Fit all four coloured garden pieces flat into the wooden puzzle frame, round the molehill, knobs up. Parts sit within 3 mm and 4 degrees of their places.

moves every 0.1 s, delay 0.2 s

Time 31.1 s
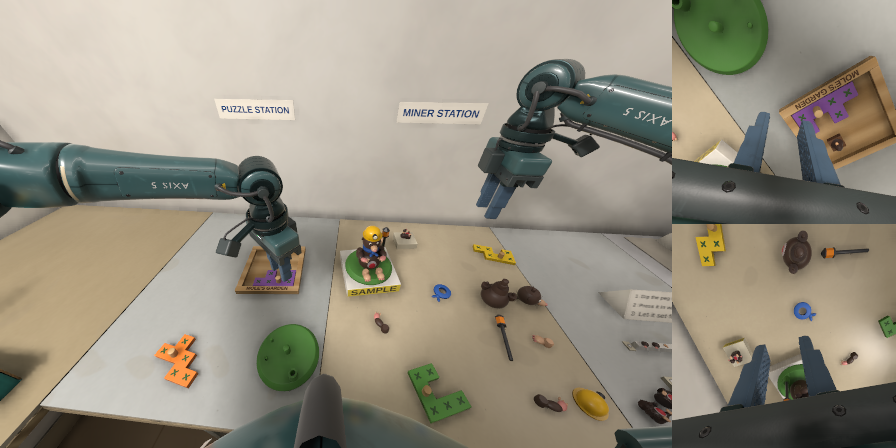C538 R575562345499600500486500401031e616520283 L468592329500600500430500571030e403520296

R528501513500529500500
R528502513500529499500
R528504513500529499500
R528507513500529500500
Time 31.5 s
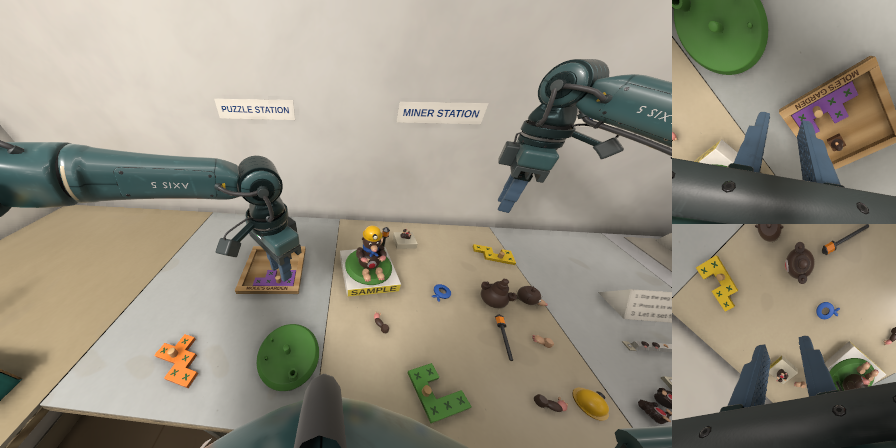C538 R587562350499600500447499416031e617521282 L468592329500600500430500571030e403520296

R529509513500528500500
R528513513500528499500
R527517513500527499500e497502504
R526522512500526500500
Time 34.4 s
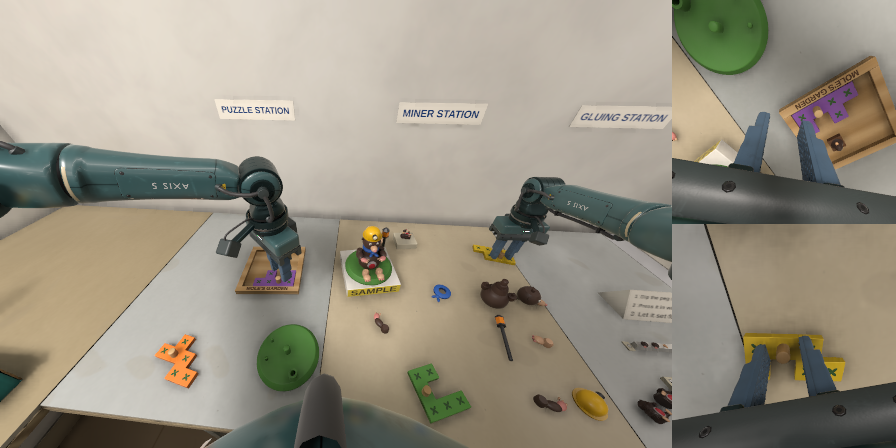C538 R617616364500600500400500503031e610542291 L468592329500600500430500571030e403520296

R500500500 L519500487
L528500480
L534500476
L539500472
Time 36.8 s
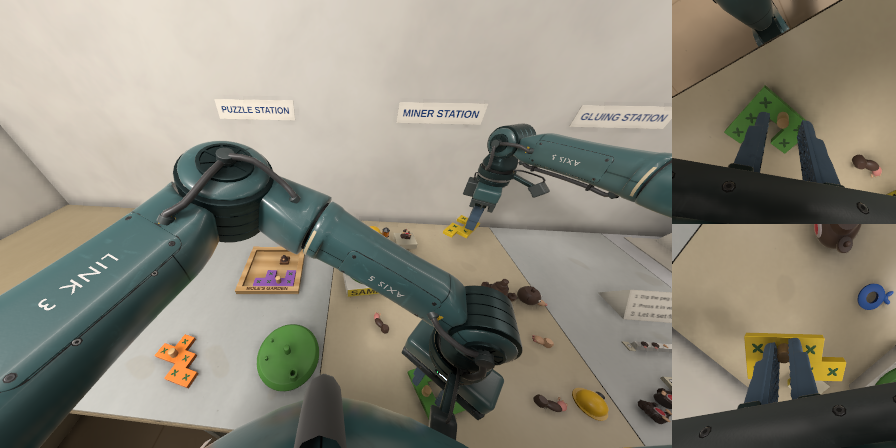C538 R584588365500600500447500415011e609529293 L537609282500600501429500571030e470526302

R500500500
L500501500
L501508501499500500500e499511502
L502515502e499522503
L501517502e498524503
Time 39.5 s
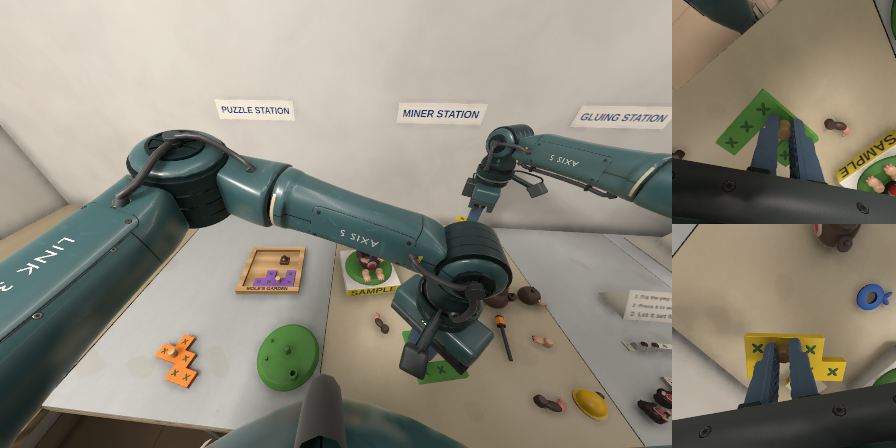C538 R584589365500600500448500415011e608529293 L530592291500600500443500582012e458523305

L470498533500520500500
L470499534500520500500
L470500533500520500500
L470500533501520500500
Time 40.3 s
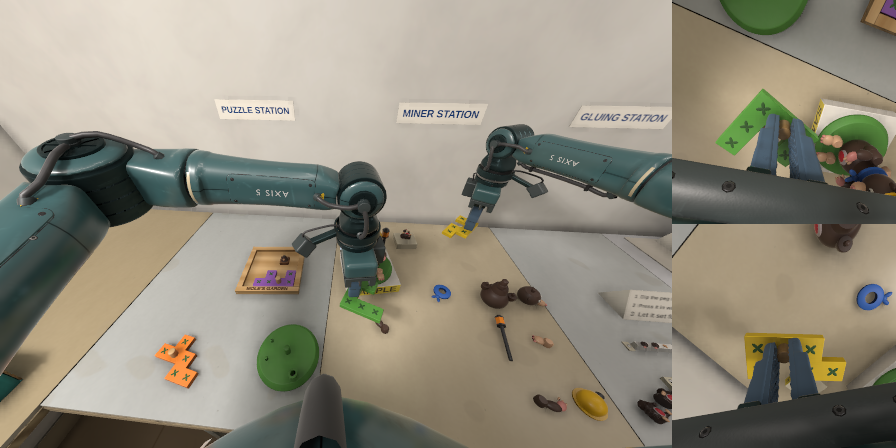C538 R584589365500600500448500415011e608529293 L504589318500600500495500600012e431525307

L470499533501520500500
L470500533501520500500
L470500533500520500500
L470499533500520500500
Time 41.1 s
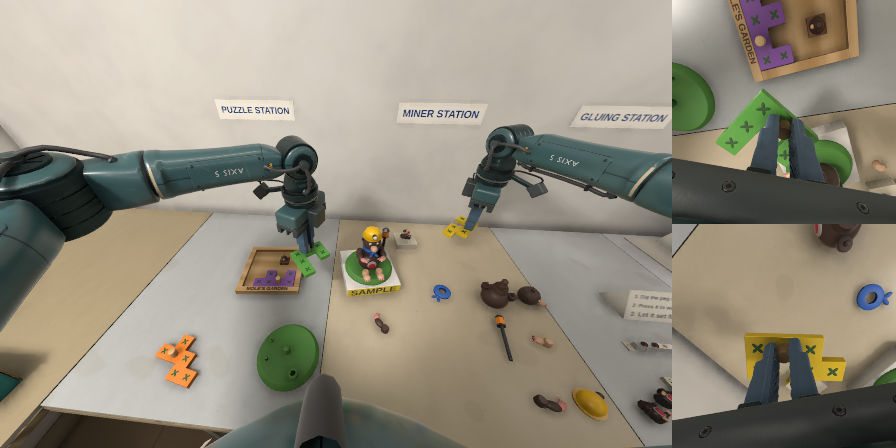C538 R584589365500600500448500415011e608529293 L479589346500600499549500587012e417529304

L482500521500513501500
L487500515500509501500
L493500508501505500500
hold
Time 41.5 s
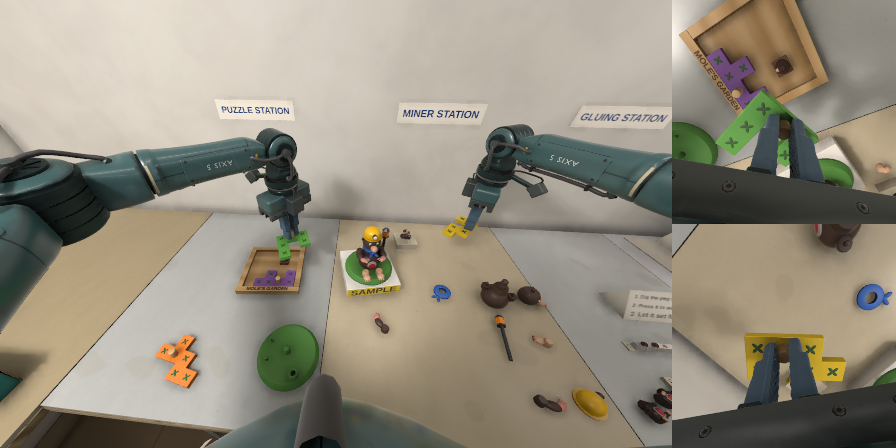C538 R584589365500600500448500415011e609529293 L469589357500600500567500574012e416531304

hold
hold
hold
hold
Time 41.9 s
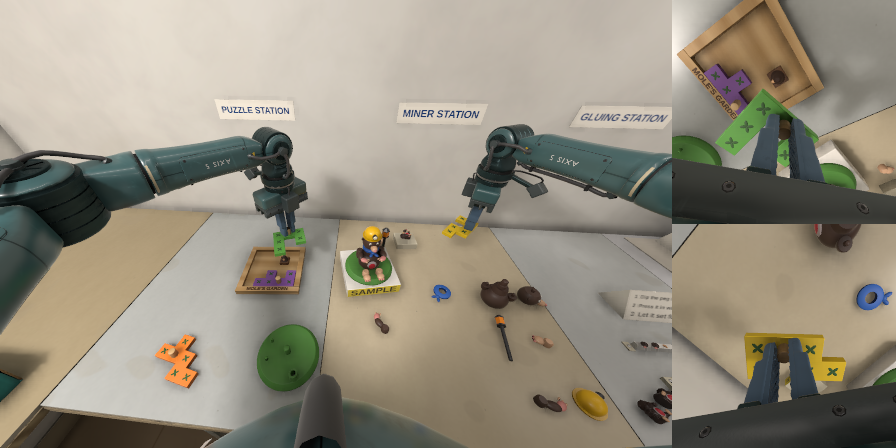C538 R584589365500600500448500415011e608529293 L467589359500600500571500571012e416531304

B500502500
B500508500
B501517499
B502524499
B502529499
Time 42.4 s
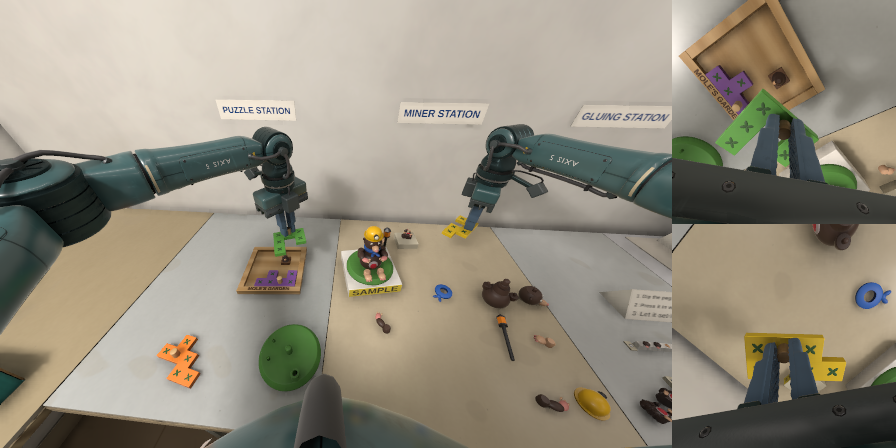C538 R584589365499600500448500415011e609529293 L467589359500600500571500571012e416531304

R500500500 B502531499
B502530499
B502525499
B501518499
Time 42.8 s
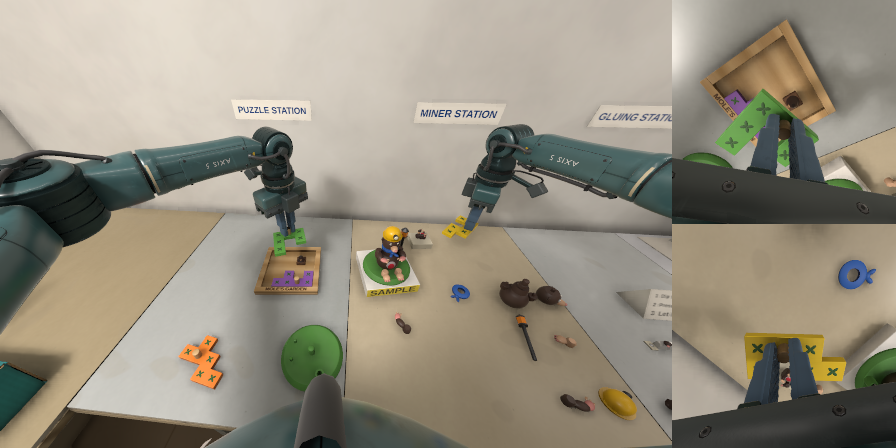C538 R584589365500600500448500415011e610529293 L467589359500600500570500571012e417531304

B500509500
hold
hold
hold
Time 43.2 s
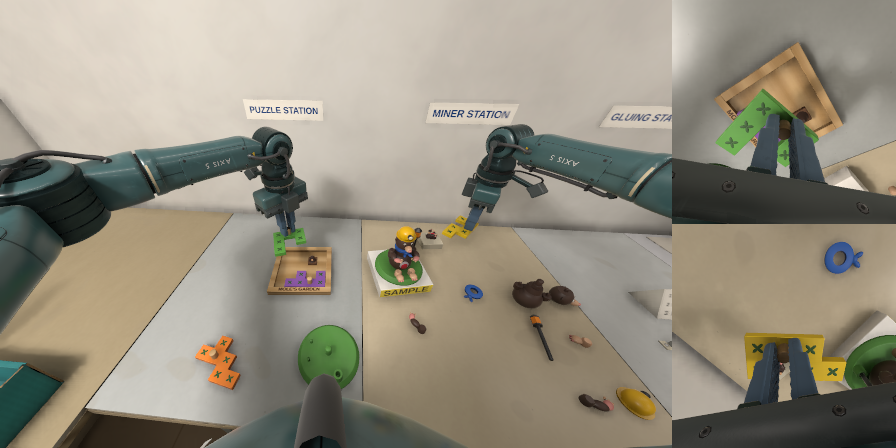C538 R584588365500600500448500415011e609529293 L467589359500600500570499571012e416531304

hold
hold
R500488500 L496499491
R498476500 L491499482
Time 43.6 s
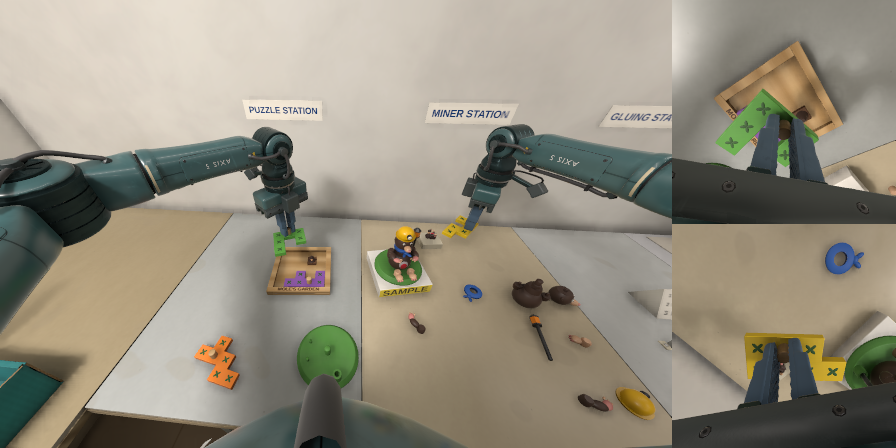C538 R584589365500600500448500415011e609529293 L467589359500600500571500571012e416531304

R492463499500498500500 L486499473
R484459499500496500500 L483500467
R471462499500493500500 L481500462
R459469498500490500500 L479500459
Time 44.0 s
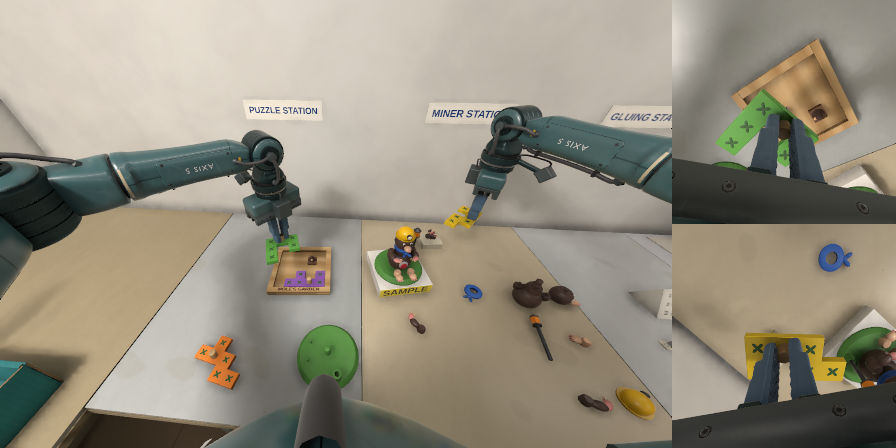C538 R582578365500600500449500414011e608526293 L463589350500600501571499571012e409530301

R450480497500488500500 L479500457
R447489497500488500500 L479500458
R446496498500487500500 L481500461
R446499498500487500500e474493515 L483500466
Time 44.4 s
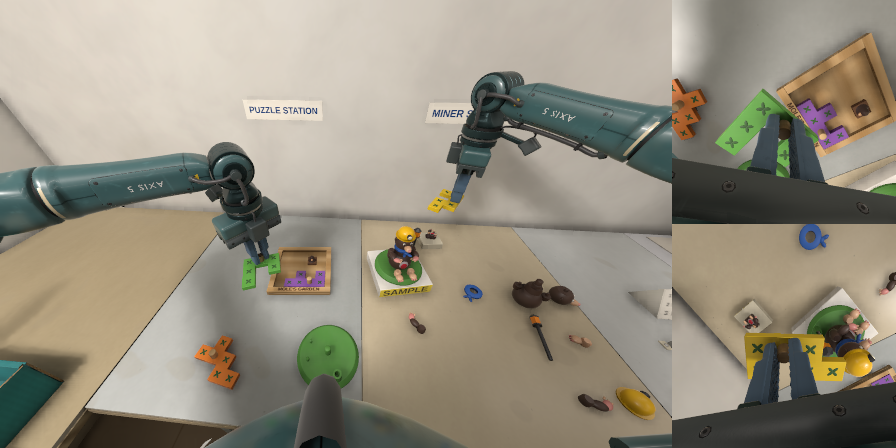C538 R565567364500600500462500408011e602521297 L455589333500600501571499571012e395530292

R445500498500487500500 L487500473
R445500498500487500500 L490500481
R445502498500487500500 L495500490
R446505498500487500500 L498500496
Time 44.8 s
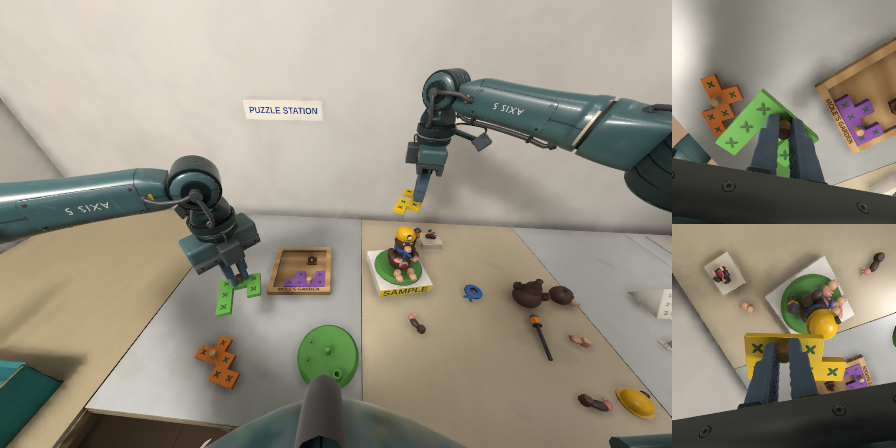C538 R542566362500600500480500402011e591518303 L449589320500600501571499571012e384531283

R447507498500487500500
R447510497500487501500 L500500500
R448515497501488501500
R449520498501488500500
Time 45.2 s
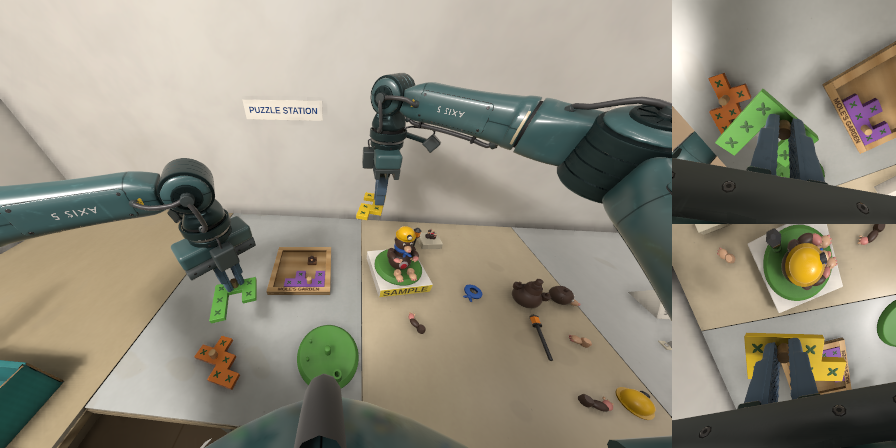C538 R520568361500600500499500400011e576519309 L448589318500600500570499571012e383531281

R452526499500489500500
R456533499500489500500
R463540499500491500500
R470545499501493500500
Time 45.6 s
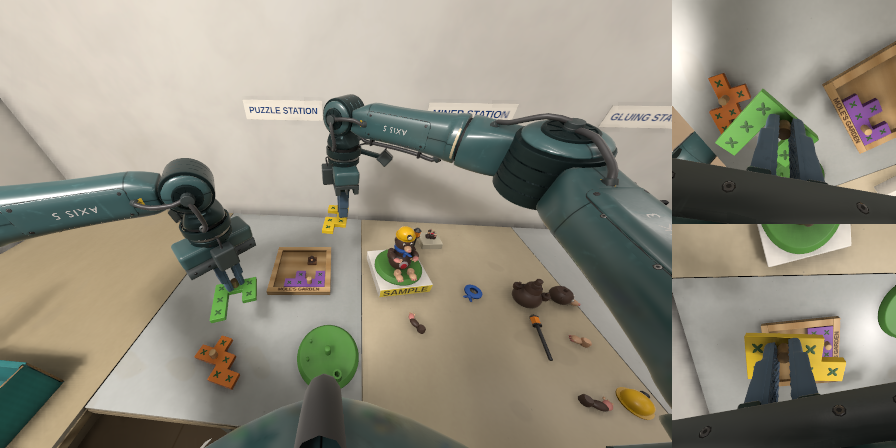C538 R499577360500600500515500401011e560523313 L448589318500600500570500571012e383531281

R479545499501495500500
R487542500
R494534500500499501500
R497526500500499501500
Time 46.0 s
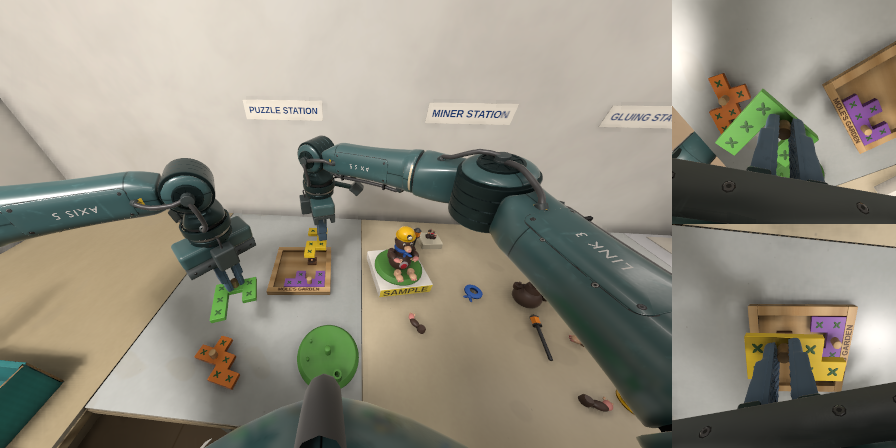C538 R488596359500600500525500403011e548533314 L448589318500600500571499571012e383531281

R499518500
R500512500
R500505500
R500501500
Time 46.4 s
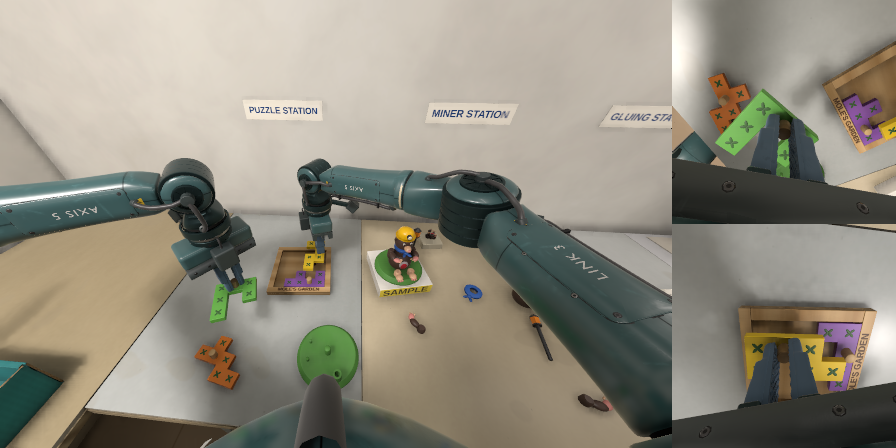C538 R486606359499600500526500403011e546539313 L448589318500600500571499571012e383531281

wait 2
R501500500
R502501500500499499500
R502507500
R501513499
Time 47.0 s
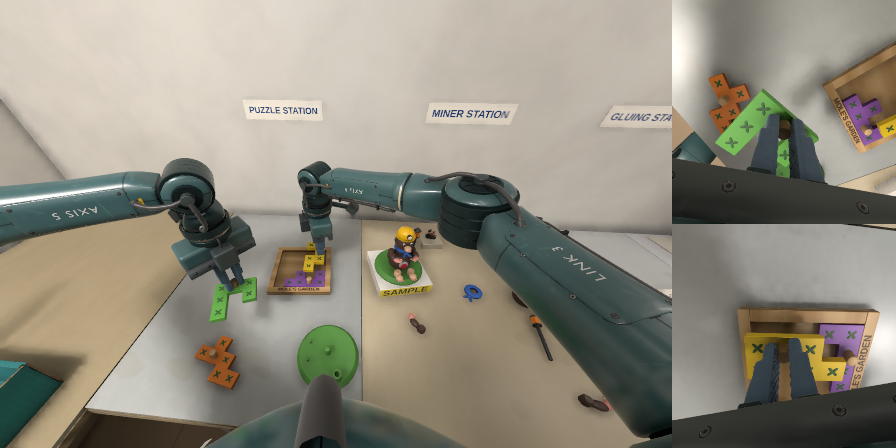C538 R486607359499600500526501403011e546540313 L448589318500600500570499571012e383531281

R500513500
R500509500
R500504500
R500502500
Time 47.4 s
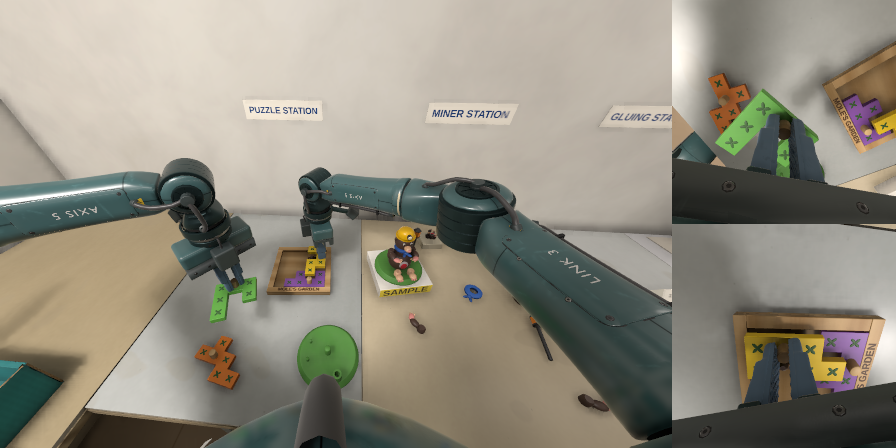C538 R487611359500600500527500404011e545542313 L448589318500600500570500571012e383531281

hold
R500500500
hold
R500500500499500501500
R500501500
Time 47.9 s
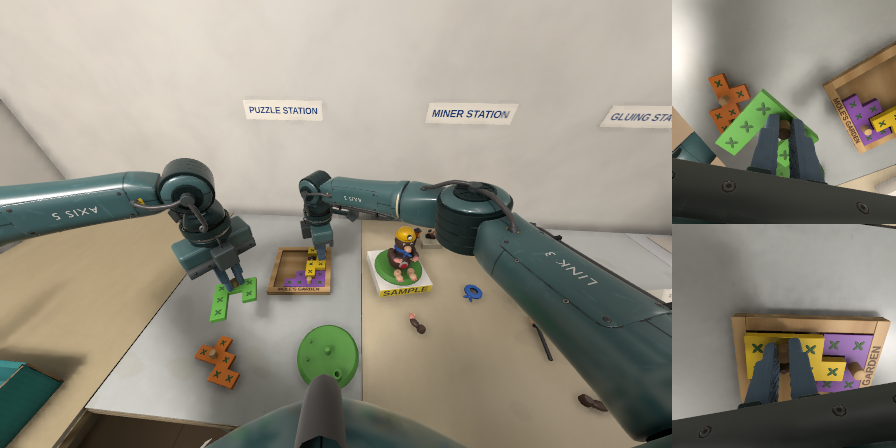C538 R487612359500600500527500404011e545542313 L448589318500600500570499571012e383531281

R500504500
R500506500
R500507500
R501506500
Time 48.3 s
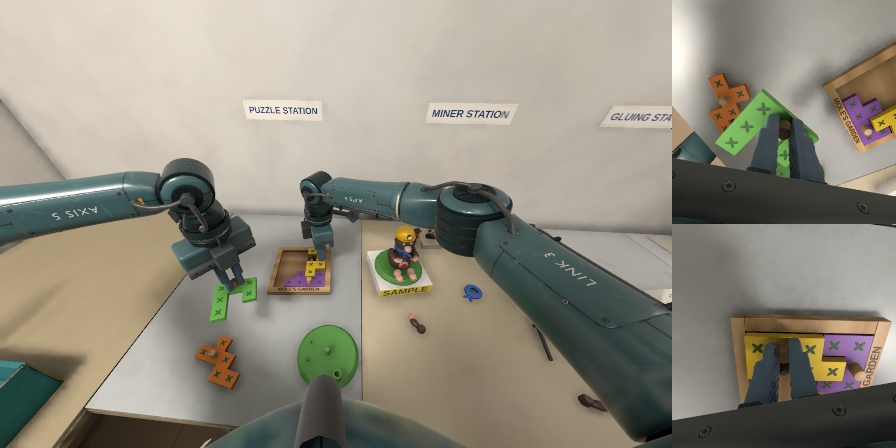C538 R487613359499600500527500404011e545543313 L448589318500600500570499571012e383531281

hold
hold
hold
R500500500500500500519
hold
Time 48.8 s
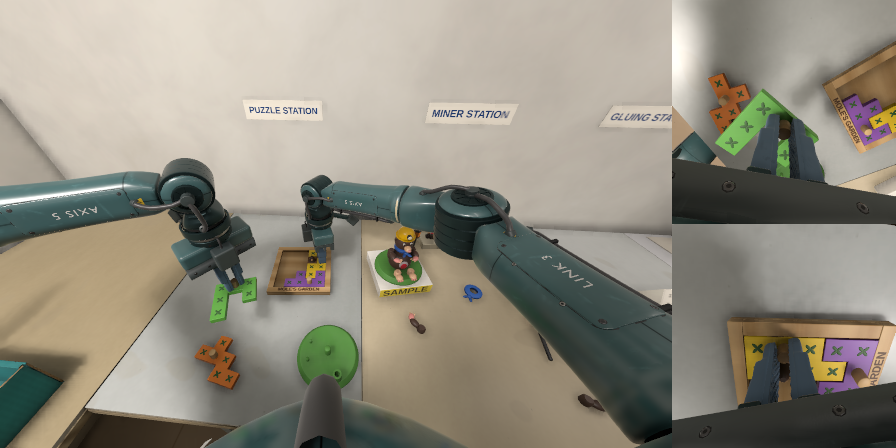C538 R487615359499600500527500404011e545544313 L448589318500600500570499571012e383531281

hold
hold
hold
hold
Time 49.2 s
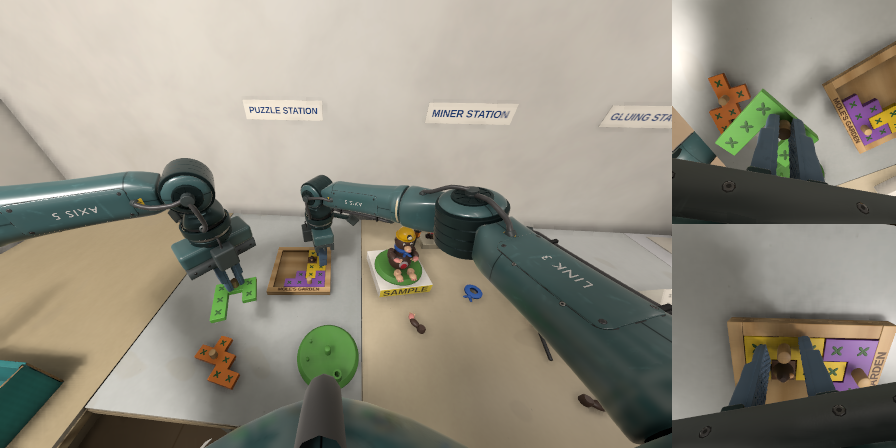C538 R487615359499600500527500404030e545544313 L448589318500600500570499571012e383531281

R500494500
R500484500
R501472498500499500500
R504464494500497500500
R511462488500495500500
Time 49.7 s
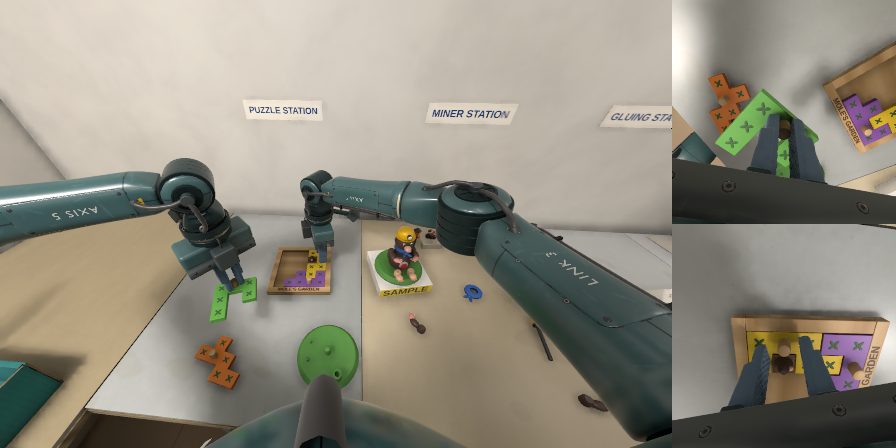C538 R487610359499600500527500404030e546543313 L448589318500600500570499571012e383531281

R518465480500492500500e533474501
R524473473500490500500
R527482468500488500500
R530490466499486500500
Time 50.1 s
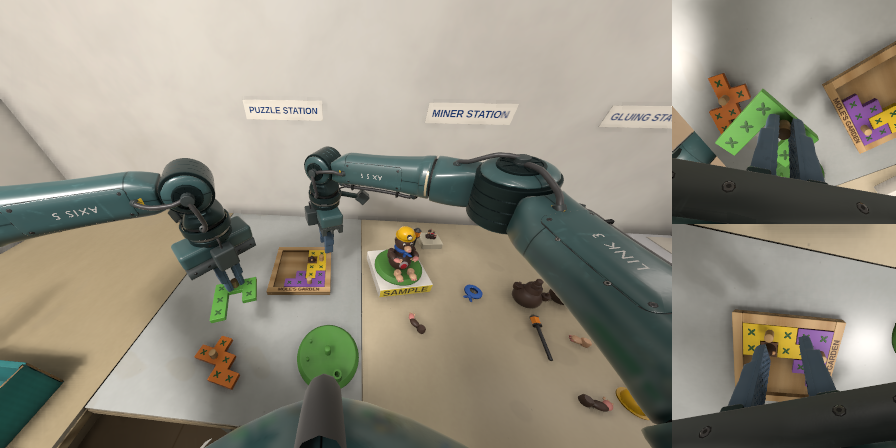C538 R492596353499600500535501406030e555533314 L448589318500600500570499571012e383531281

R531496465499486499500
R531499465500486499500 L502500505500501501500
R530501465500486499500 L506500514500502501500
R529501467499486500500 L511500525499504500500e517496517
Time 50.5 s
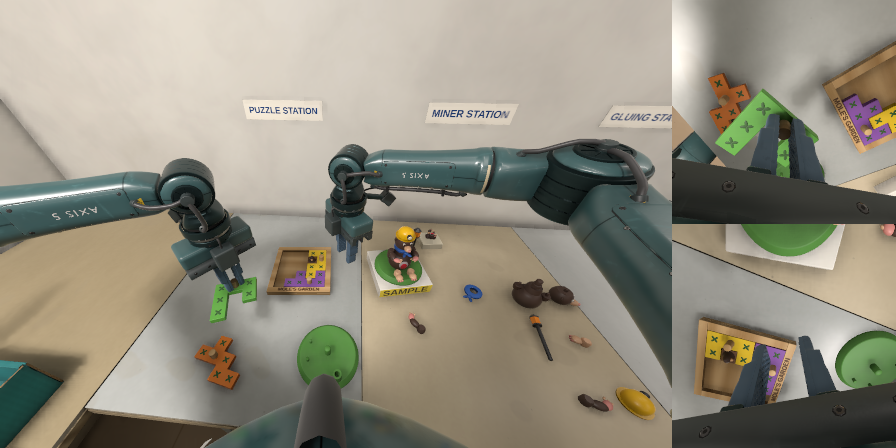C538 R505592339500600500552501415030e573528312 L448589319500600500571500571012e383531281

R527501470499488500500 L515500534500506500500
R522501475499490500500 L517499542500507500500
R517501481499492499500 L519499546500507500500
R510501488499495499500 L520501548500507500500
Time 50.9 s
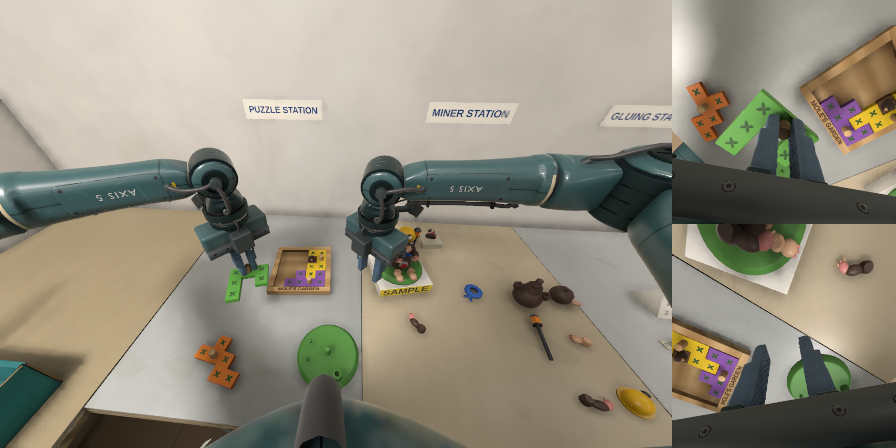C538 R517591326499600501567501426030e588527306 L452588330500600500575501566012e389529287

R505500494 L521503548501508500500
L520507548501508500500
R500500500500500500500 L519514546501507501500
L516522540501506501500
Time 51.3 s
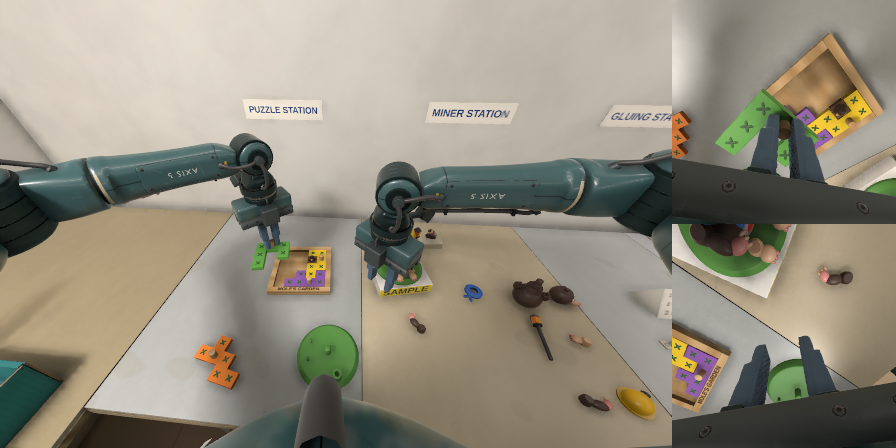C538 R520591322500600500571500430030e593528304 L461589350500600499582501558012e404531298

L512528529501505500500
L507529519501503500500
L504526510
L502520505500501500500
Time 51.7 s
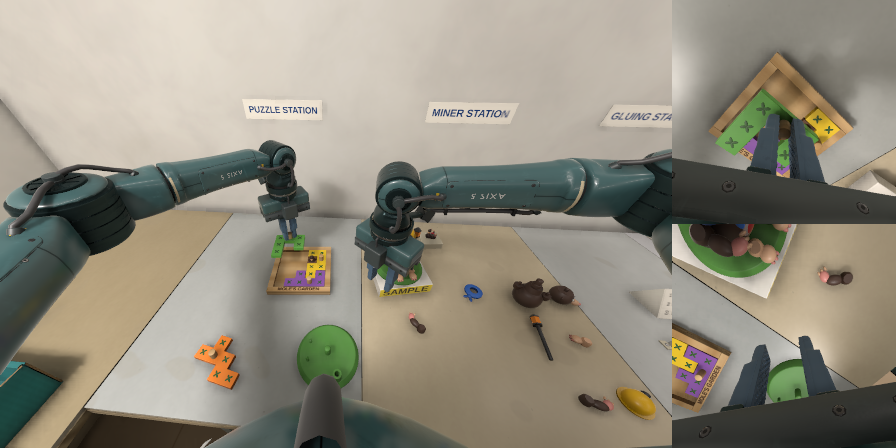C538 R520591322500600500571500430030e593527304 L466599364499600499586501551012e420536305

L500514501
L500508500
L500503500
hold
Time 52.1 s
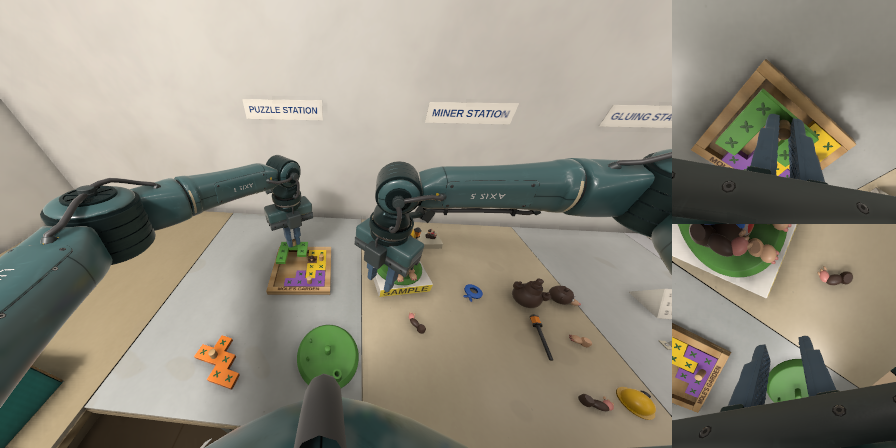C538 R520591322500600500571500430030e593528304 L467606366499600499587502550012e424541306

hold
L499503500500499500500
L498506501
L498508501500499500500
L500508501
